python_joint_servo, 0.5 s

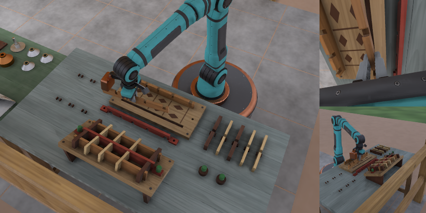R joints 1 5 99 -2 83 65, 676 -24 99, -12 -3 -99, 91 40 -12, 11. Camera 1168 652 1175, -41 -42 -81, -71 70 0
arm.servo_j([0.026, 0.084, 1.723, -0.037, 1.451, 1.140])
arm.gripper.move(0.011)

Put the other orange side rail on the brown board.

arm.servo_j([-0.098, 0.050, 1.801, -0.018, 1.427, 1.375])
arm.gripper.move(0.000)
